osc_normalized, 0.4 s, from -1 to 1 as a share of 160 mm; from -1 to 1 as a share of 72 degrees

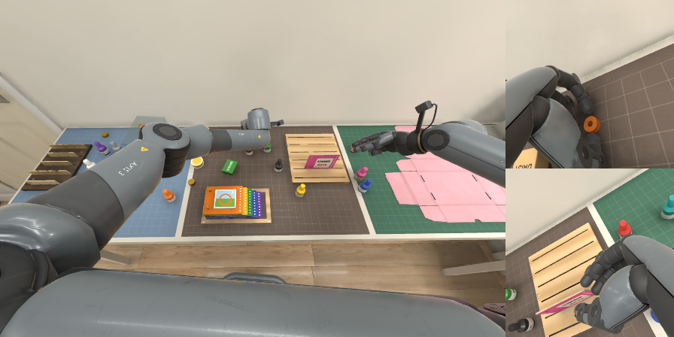R 541 -306 172, 1 83 -56, 75 -38 -54, 21, tips 16 28 123, 25 66 124, 6 66 125, -13 40 66. L 719 47 2, -1 1 -100, -91 -42 0, 15, tips 18 -24 107, 26 -68 109, 6 -44 75, -13 -40 66. Base. Head 4 56. Camera 121 5 640, 56 4 -83, 7 -100 0

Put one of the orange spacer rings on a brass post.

[0.000, 0.000, 0.000, 0.000, 0.000, 0.000, 0.56, 0.000, 0.000, 0.000, 0.000, 0.000, 0.000, 0.000, 0.000, 0.000, 0.000, 0.000, 0.000, 0.000, -0.002, -0.041, 0.000, 0.000, 0.000, 0.70, 0.000, -0.007, 0.002, 0.000, 0.000, 0.000, 0.000, 0.000, 0.000, 0.000, 0.000, 0.000, 0.000, 0.000, 0.000, 0.000, 0.000]
